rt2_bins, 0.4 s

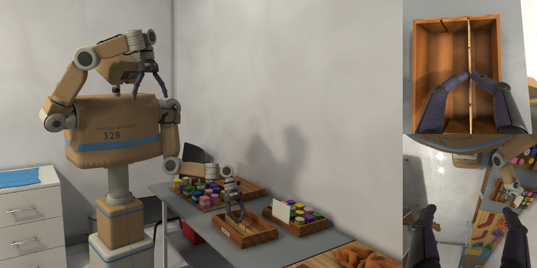R 239 57 649, 14 0 -99, 0 100 0, 126, tips 0 -74 146, 0 74 147. L 429 404 63, 41 -2 -91, -15 -99 -4, 2, tips 0 9 145, 0 -10 146. Base. Camera 1473 -618 781, -78 59 -21, 61 80 1

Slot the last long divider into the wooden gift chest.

0 128 128 128 128 128 128 0 128 128 128 128 128 128 97 165 154 128 128 160 242 128 130 128 128 127 128 128 128 128
